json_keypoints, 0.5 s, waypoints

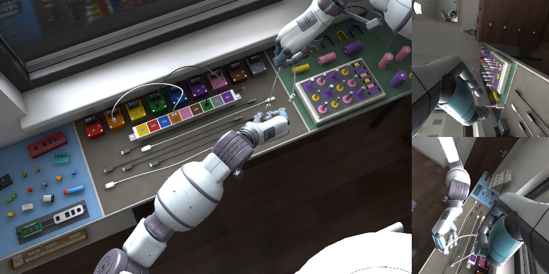R 571 -257 426, 0 1 -100, 0 100 1, 0, tips 24 50 134, 28 65 136, 9 56 79. L 548 -221 180, 69 -31 -66, 28 95 -16, 13, tips 21 -34 153, 23 -82 155, 9 -54 93. Base. Camera 148 151 1299, 34 -14 -93, -39 -92 0
{"right": {"points": [571.1, -257.7, 545.6, 571.4, -266.9, 425.5, 571.3, -246.9, 425.6], "thumb": [24.3, 49.7, 134.3], "index": [27.6, 65.5, 136.0], "middle": [8.8, 55.8, 78.8]}, "left": {"points": [465.3, -183.5, 258.4, 552.4, -205.0, 176.9, 543.1, -236.5, 182.1], "thumb": [21.0, -34.4, 153.2], "index": [23.0, -81.8, 154.8], "middle": [8.8, -54.3, 93.3]}, "base": [0.0, 0.0, 0.000]}

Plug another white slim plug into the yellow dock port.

{"right": {"points": [571.1, -257.7, 545.7, 571.3, -266.9, 425.6, 571.2, -246.9, 425.7], "thumb": [25.1, 61.0, 127.9], "index": [29.6, 54.7, 129.7], "middle": [8.8, 55.6, 79.1]}, "left": {"points": [465.3, -183.5, 258.4, 552.4, -204.9, 176.9, 543.0, -236.6, 182.2], "thumb": [21.1, -34.2, 153.2], "index": [22.4, -81.9, 154.7]}, "base": [0.0, -0.1, 0.000]}
